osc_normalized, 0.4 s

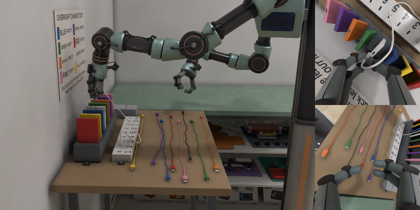R 447 -122 998, 13 61 -79, 61 57 54, 22, tips 0 -20 129, 12 19 130, -12 19 130. L 701 319 1064, 29 -21 -93, -71 61 -36, 0, tips 0 6 143, 12 -10 146, -12 3 143. Base. Camera 99 1514 1398, 27 -92 -27, -96 -28 1

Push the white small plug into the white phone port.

[0.000, 0.000, 0.000, 0.000, 0.000, 0.000, 0.64, 0.000, 0.000, 0.000, 0.000, 0.000, 0.000, 0.000, 0.000, 0.000, -0.021, 0.040, -0.038, 0.010, 0.010, 0.014, 1.00, 0.000, 0.000, 0.000, 0.000, 0.000, 0.000, 0.000, 0.000, 0.000, 0.000, 0.000, 0.000]
